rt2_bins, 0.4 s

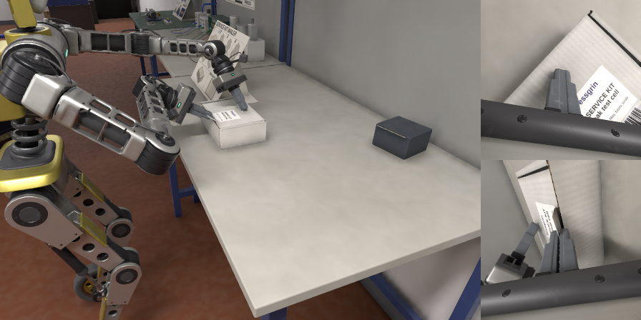R 474 -43 88, 85 -1 -52, -52 0 -85, 1. L 607 -20 88, 30 -50 -81, -87 -50 -1, 0. Base. Camera 211 -1020 528, 31 80 -52, 93 -36 -1

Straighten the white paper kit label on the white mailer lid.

0 129 128 136 128 128 128 243 128 128 129 128 128 128 255 128 128 128
